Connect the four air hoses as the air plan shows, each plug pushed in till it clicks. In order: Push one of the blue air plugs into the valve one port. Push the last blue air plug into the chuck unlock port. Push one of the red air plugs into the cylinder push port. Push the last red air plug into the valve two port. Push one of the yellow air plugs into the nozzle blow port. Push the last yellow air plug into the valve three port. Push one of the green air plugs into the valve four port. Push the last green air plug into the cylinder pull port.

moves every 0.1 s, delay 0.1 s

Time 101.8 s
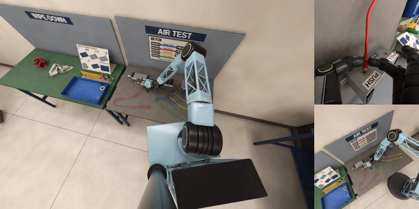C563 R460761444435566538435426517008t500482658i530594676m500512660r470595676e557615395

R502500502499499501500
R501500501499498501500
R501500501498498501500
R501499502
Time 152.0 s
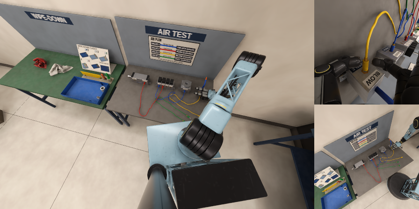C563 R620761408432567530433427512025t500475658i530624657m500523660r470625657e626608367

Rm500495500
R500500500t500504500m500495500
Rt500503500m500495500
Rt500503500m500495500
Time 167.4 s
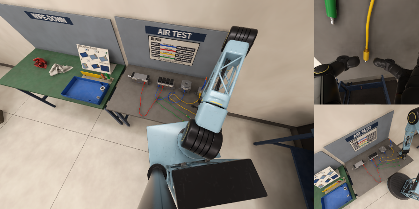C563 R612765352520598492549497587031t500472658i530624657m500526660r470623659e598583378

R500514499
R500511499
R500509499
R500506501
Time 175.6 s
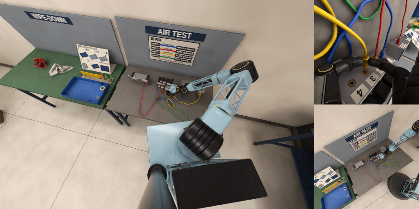C563 R525760429434565538435426514007t500481658i530623658m500512660r470626656e630624365

R501500506501499500500
R501500506
R502500505
R501500506
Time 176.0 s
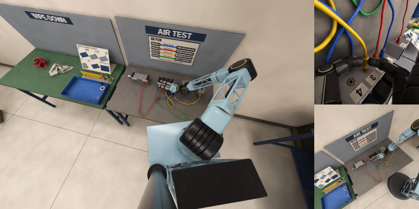C563 R526761431434565538435425513007t500481658i530623658m500512660r470626656e627622367

R501500506
R501500506
R502499508
R501499507
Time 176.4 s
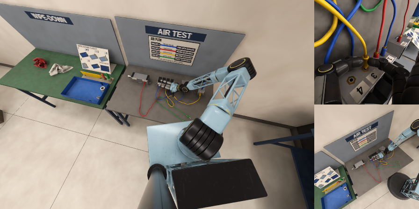C563 R526761433434565538435425513007t500481658i530623658m500511660r470626656e626622368

R501499508
R501500508
R502500510
R502500510
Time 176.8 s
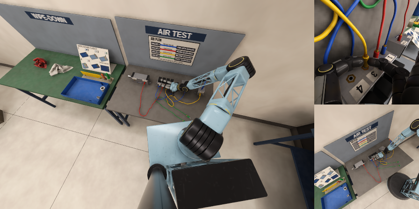C563 R527761435434565538435425513007t500481658i530623658m500512660r470626656e624620370

R501500506
R500500502e503502499
Re504503497
hold
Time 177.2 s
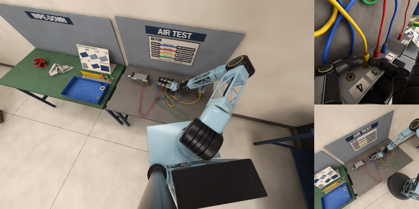C563 R527761436434565538435425513007t500481658i530623658m500512660r470626656e624620370

hold
hold
Rt500503499i500501499m500491495r500499501
Rt500500499m500506499
Rt500496499m500511499
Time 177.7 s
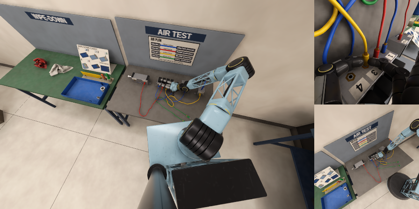C563 R527761436434565538435425513008t500481658i530624658m500512660r470626656e624621370

Rt500493499m500514499
Rt500492500m500510500
Rm500503501
R500500499t500498501m500499501
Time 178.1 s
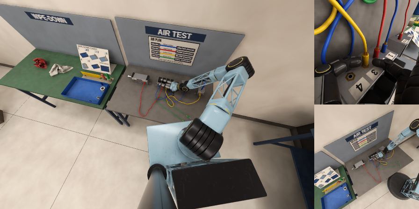C563 R527761436434565538435425513025t500476657i530624657m500524659r470625657e624621370

R499500496t500501501
R498500493t500502500m500498500
R498500492
R498500492
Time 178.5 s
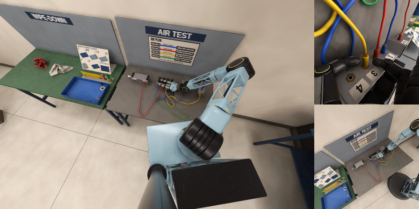C563 R527762435434565538435425513025t500475658i530624657m500523660r470625657e625622369

R497500492
R498500492
R499500495
hold
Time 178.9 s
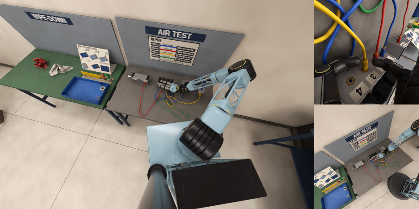C563 R526762432434565538434425512024t500475658i530624657m500522660r470625657e628624366

R499500499
hold
hold
Rt500503500m500497500
Rt500504500m500495500
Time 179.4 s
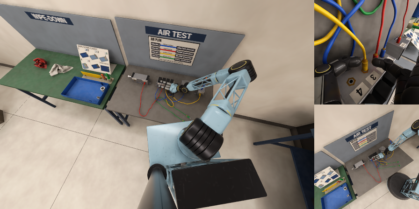C563 R526762431434565538435425512024t500475658i530624657m500522660r470625657e628624366

Rm500495500
Rt500504500m500495500
Rt500500499m500495500
Rt500498500m500495500
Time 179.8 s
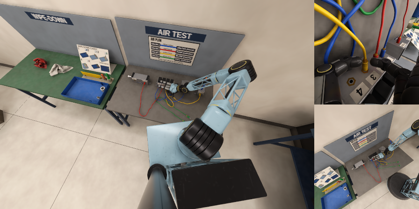C563 R526762431434565538435425513016t500478658i530624657m500517660r470625657e628624366

R499500500499501500500m500495500
Rm500495500
R500500500m500495500
Rt500504499m500496498
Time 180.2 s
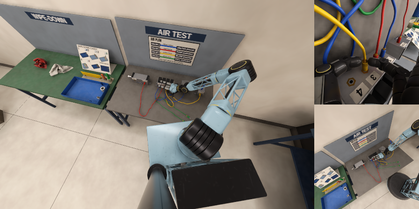C563 R526762431434565538435426514012t500477658i530624657m500512660r470625657e628624366

Rt500509497i500495505m500490494r500496504
Ri500493506r500492507
Rt500505498i500493506m500494497r500491507
Ri500493505m500495497
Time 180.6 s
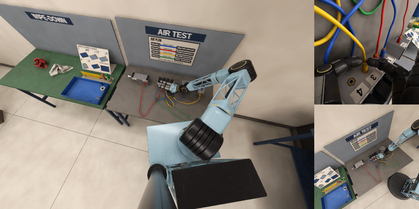C563 R526762431434565538435426514008t500479658i530621660m500510660r470622660e628624366

Rt500505498i500495504m500494497
Ri500509492r500506496
Rr500506496
hold
